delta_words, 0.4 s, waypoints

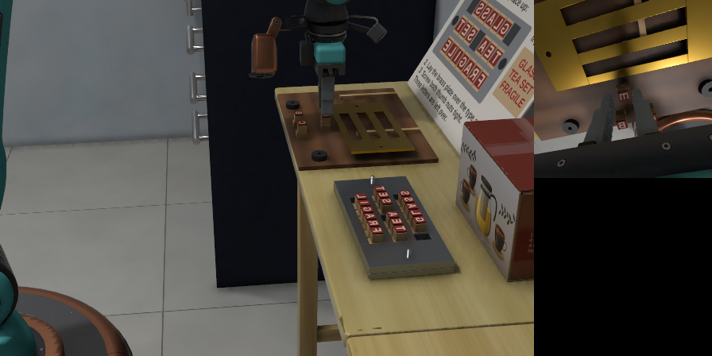R 93 553 1343, 0 100 0, 8 0 -100, 24. Camera 606, -1 46 89, 100 2 0

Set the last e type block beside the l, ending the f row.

R down 17 near 1 tipaway 0
